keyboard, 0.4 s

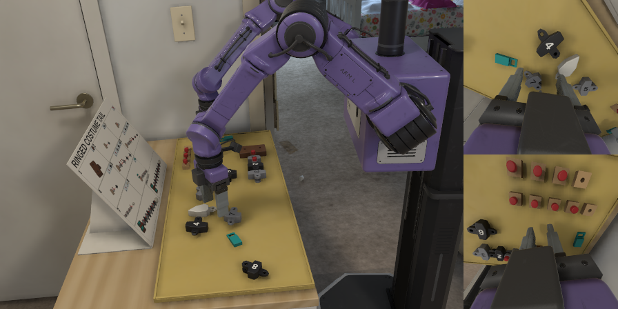R -112 649 1294, 0 100 -1, -36 1 93, 27. L -94 645 923, 1 100 0, -52 1 85, 70. Base. Camera 1500, -4 48 88, 100 8 0

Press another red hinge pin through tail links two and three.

R> a30 f9 w35 e16 L> a35 f6 s17 q33
